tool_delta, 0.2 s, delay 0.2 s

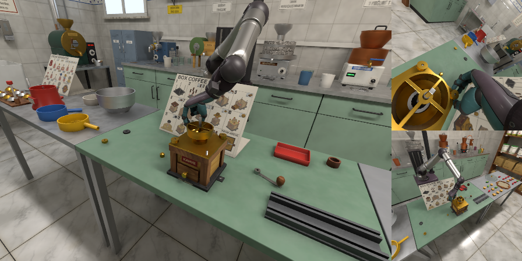R 5 280 599, 0 100 0, -93 0 37, 18, tips 6 32 123, 25 65 125, 5 63 124, -10 43 56, -22 42 51. Base. Camera 419, 2 45 89, 100 -4 0

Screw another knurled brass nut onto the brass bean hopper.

R500500500500500500521t509488502i499508500m501510501r500498507l501498507 B500500500
